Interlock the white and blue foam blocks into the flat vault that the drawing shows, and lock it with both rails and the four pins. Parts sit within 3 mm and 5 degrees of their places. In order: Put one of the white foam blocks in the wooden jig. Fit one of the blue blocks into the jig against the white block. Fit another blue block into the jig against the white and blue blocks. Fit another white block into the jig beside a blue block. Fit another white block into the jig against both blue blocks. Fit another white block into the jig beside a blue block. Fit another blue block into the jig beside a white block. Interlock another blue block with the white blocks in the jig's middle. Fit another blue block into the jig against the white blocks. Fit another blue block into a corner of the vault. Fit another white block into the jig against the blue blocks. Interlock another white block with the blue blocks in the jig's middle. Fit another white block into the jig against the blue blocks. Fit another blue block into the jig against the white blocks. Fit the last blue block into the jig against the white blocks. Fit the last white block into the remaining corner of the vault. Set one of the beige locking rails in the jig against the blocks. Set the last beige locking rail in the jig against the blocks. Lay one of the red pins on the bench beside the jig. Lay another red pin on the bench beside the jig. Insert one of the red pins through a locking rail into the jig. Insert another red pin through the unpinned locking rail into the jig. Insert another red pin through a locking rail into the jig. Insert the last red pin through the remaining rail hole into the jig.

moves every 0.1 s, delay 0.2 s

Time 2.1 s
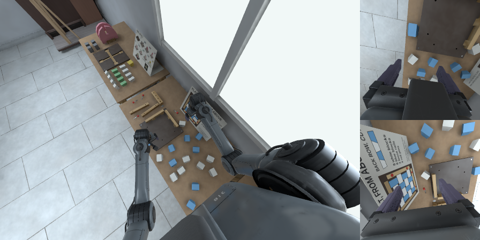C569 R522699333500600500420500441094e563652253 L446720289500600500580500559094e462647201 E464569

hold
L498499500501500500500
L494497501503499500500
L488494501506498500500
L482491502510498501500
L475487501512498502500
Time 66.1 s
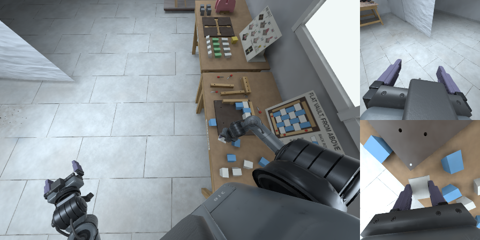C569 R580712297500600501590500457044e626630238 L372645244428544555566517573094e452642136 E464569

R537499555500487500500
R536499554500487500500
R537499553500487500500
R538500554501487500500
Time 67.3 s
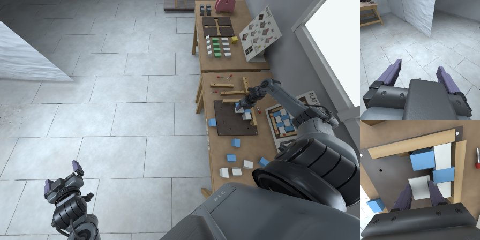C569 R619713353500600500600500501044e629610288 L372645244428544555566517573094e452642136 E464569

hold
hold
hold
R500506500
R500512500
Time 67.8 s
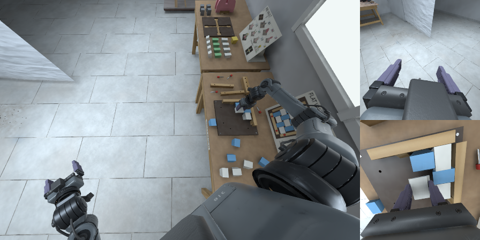C569 R619714353500600501600500501044e629611288 L372645244428544555566517573094e452642136 E464569

R500516501499500499500
R500518502
R500514503
R500509502500500500515
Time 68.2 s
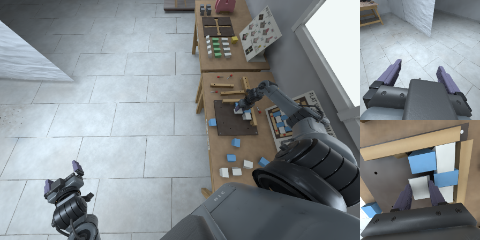C569 R619718353500600500600500501044e626613290 L372645244428544555566517573094e452642136 E464569

R501504502500499500511
hold
hold
R500500499500500498500
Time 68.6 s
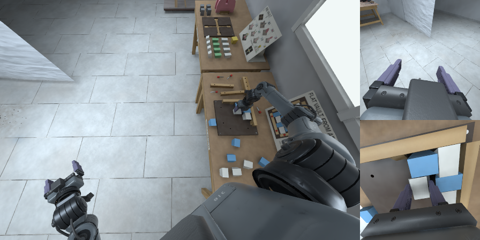C569 R619723355501600499600499502052e622615292 L372645244428544555566517573094e452642136 E464569

R501498499501500491500
R500496499501500484500
R500495499500500483500
R503495500500500486500
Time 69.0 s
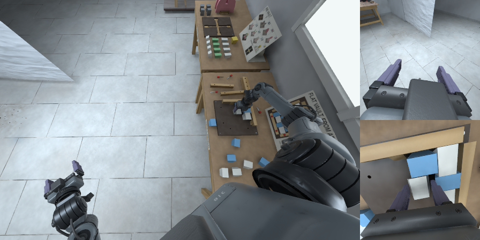C569 R620722354510600500600490502055e623615291 L372645244428544555566517573094e452642136 E464569

R511496501500500492500
R516499500
R513500500
R507499500
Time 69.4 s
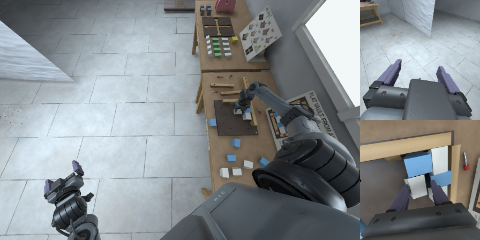C569 R621721354526597500597474502055e622616292 L372645244428544555566517573094e453642136 E464569

R501493499
R499486499
R499489500
Re503489506
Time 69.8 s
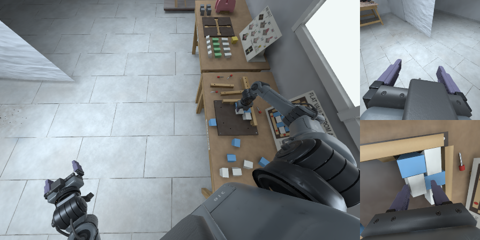C569 R625719354526597500596474502055e623614292 L372645244428544555566517573094e453642136 E464569

Re502485511
Re502484511
Re501486510
Re500487510
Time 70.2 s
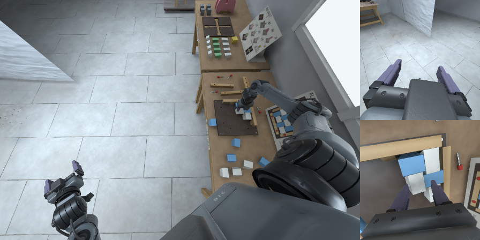C569 R625717354526596500596474502055e625609295 L372645244428544555566517573094e452642136 E464569

Re499488509
Re499488508
Re498490508
Re498490508
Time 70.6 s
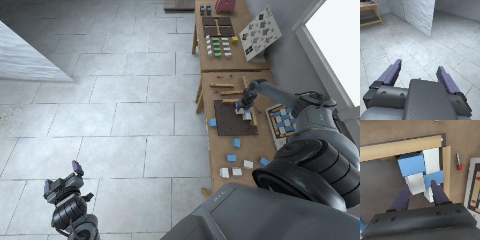C569 R625716354526596500596474502055e625603299 L372645244428544555566517573094e452642136 E464569

Re498490508
R500499496500498500508
R497496486499494501500
R494496473498489502500
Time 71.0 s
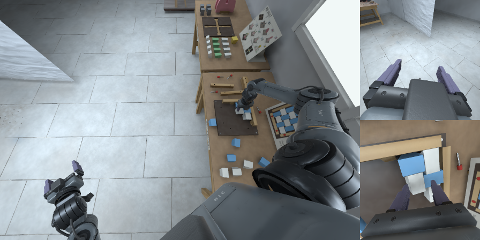C569 R625716354526596500596474502055e624599303 L372645244428544555566517573094e452642136 E464569

R491497459498484502500
R488499447497479503500
R487500440496476503500
R486500439496475504500
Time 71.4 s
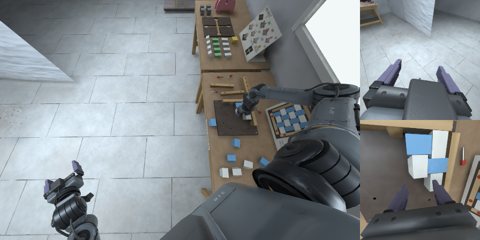C569 R622715343524597502595476518063e630590300 L372645244428544555566517573094e452642136 E464569

R485500438497475504500
R486499438497475504500
R486499438496475504500
R486500438496475503500
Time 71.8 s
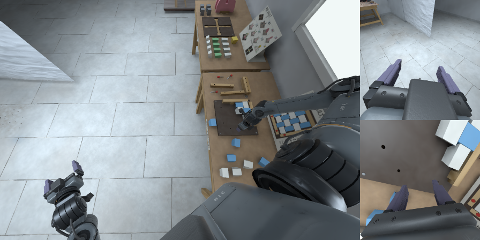C569 R615715313517598505580483557063e635578299 L372645244428544555566517573094e452642136 E464569

R486500438497476503500
R486500437496476504500
R486500438496475504500
R486500438497475504500
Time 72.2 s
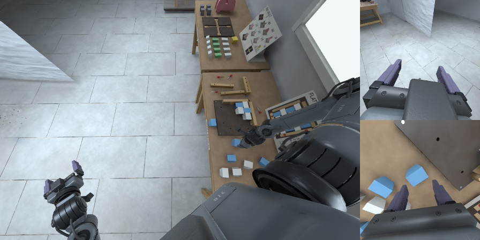C569 R609714285510599505554490583063e636576297 L372645244428544555566517573094e452642136 E464569

R485499437497475504500
R486500439497476503500
R488503446497478503500
R490506455497483503500e501526484
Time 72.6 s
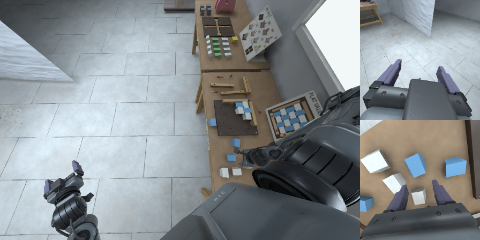C569 R604714261504600503524496597063e638583293 L372645244428544555566517573094e452642136 E464569

R494509471499490501500
R496510486500496500500
R499507493
R500503498
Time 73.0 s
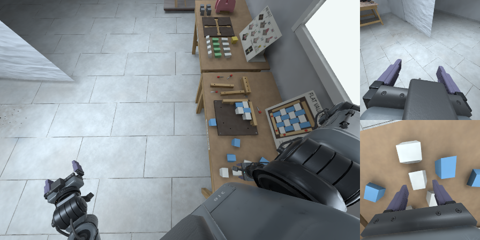C569 R599717241501600500499500600063e639595285 L372645244428544555566517573094e452642136 E464569

hold
hold
R500505500500500501500
R500511500
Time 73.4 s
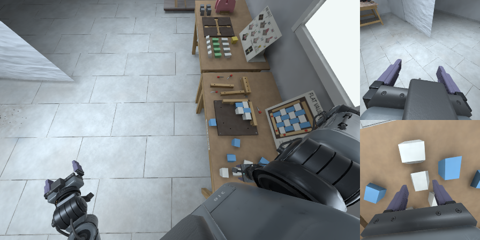C569 R599719240501600500498500600063e639597284 L372645244428544555566517573094e452642136 E464569

R499516500
R499519500
R499516500
R500511500500500501460
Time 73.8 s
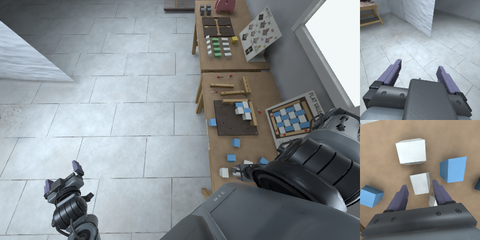C569 R599723240500600500498500600063e638600282 L372645244428544555566517573094e452642136 E464569

R500506500500500501460
R500504500500500500460
hold
hold
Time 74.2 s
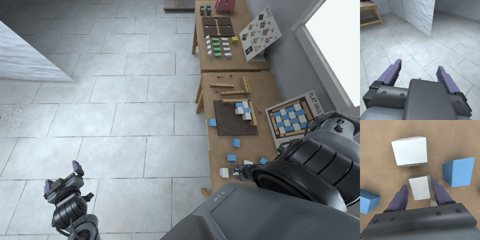C569 R599728240499600500498500600063e638603281 L372645244428544555566517573094e452642136 E464569

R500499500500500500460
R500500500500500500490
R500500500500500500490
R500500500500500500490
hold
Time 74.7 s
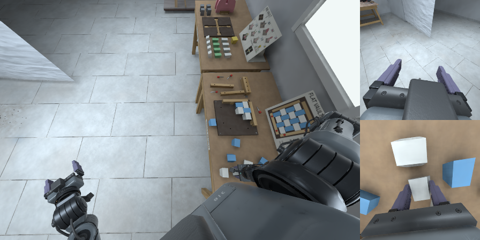C569 R599729240499600500498500600048e637604281 L372645244428544555566517573094e452642136 E464569

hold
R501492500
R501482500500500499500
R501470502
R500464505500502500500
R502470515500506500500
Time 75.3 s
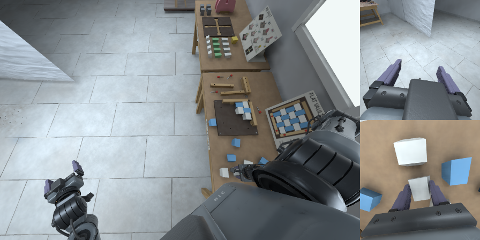C569 R599725240500600500498500600048e638601282 L372645244428544555566517573094e452642136 E464569

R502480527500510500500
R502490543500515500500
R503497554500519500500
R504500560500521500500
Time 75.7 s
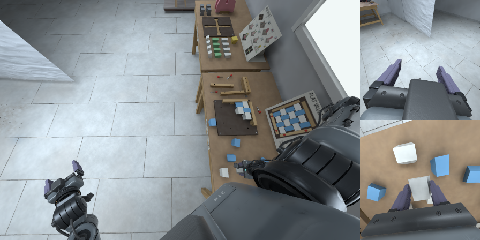C569 R599712246500600500507500600049e639589289 L372645244428544555566517573094e452642136 E464569

R504500561500522500500
R504500561500522500500
R504500562500522500500
R504500562500522500500
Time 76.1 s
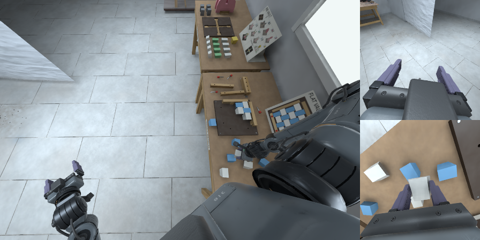C569 R601711271500600500537500593048e637577296 L372645244428544555566517573094e452642136 E464569

R504500562500522500500
R503500561500522500500
R503500561500522499500
R504500561500522499500
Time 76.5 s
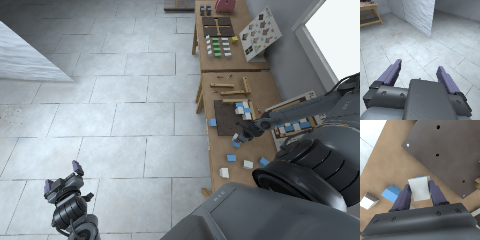C569 R603711299500600500565500576048e635573299 L372645244428544555566517573094e452642136 E464569

R504499562500522500500
R503500562500522500500
R503500562501522500500
R504500561501521500500
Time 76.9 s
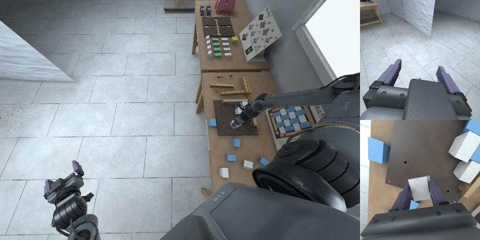C569 R604711326500600500587500549048e634578300 L372645244428544555566517573094e452642136 E464569

R504500559500521499500
R503500551500518499500
R502501541501514499500
R502505527501509499500
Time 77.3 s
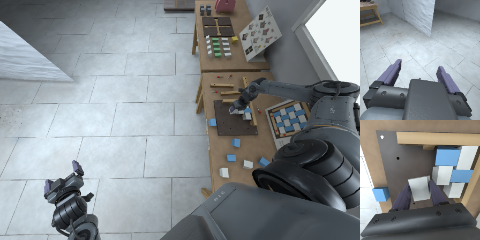C569 R606711353500600500598500518048e628592303 L372645244428544555566517573094e452642136 E464569

R501508514500505500500
R501506505500502500500
R501503501
hold
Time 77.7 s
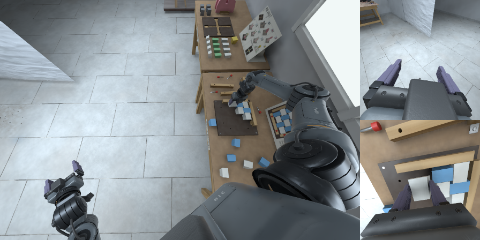C569 R606713366500600500600500502048e618601307 L372645244428544555566517573094e452642136 E464569

R500500501
hold
hold
R500506500
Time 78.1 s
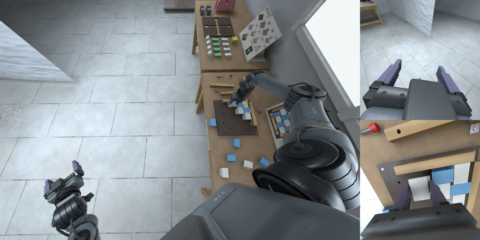C569 R607714366500600500600500502048e618601307 L372645244428544555566517573094e452642136 E464569

R499514500
R498520500500501500500
R499521501
R500516502
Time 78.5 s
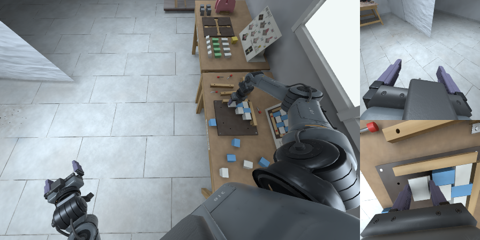C569 R607717366500600500600500502048e616603307 L372645244428544555566517573094e452642136 E464569

R500510502501500500514
R500505501501500500507
hold
hold
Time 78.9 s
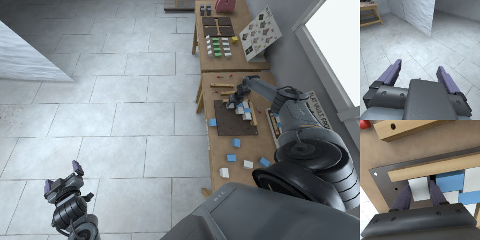C569 R606723367500600500600500501048e610609308 L372645244428544555566517573094e452642136 E464569

hold
hold
R500499500500500498500
R500495500500500491500
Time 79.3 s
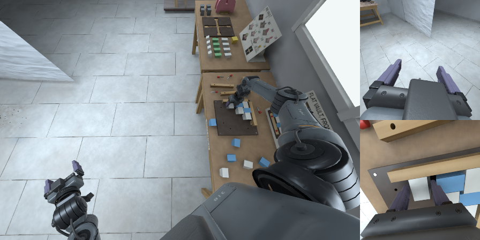C569 R606724367500600501600500501055e610609308 L372645244428544555566517573094e452642136 E464569

R500491501500500484500
R501491501500500483500
R503494500500500486500
R511497500500500492500
